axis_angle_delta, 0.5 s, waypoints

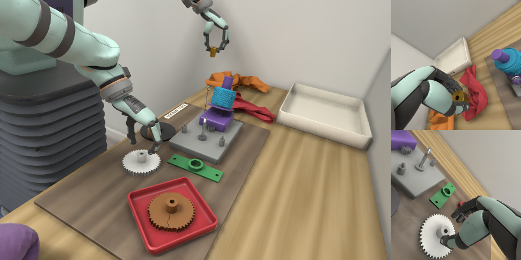R 515 -87 824, 0 0 -100, 100 4 0, 39, tips 13 14 105, 18 65 106, 3 65 105. L 493 300 972, 0 0 -100, -90 -43 0, 21, tips 12 -21 105, 18 -53 105, 3 -55 105. Base. Camera 791 -439 1141, -34 78 -52, 88 46 11

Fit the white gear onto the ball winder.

right position: -0.1 -0.1 -1.5; rotation: -0.67 0.22 0.71 0.6; gripper: 2.7; thumb: 0.0 0.6 0.0; index: 0.0 -0.7 0.0; middle: 0.0 -0.5 0.0
left position: 0.0 0.0 0.0; rotation: 0.22 -0.76 0.61 0.3; gripper: 0.7; thumb: 0.1 -1.5 -0.4; index: -0.1 0.8 -0.3; middle: 0.0 0.5 -0.2
base: 0.0 0.0 0.0
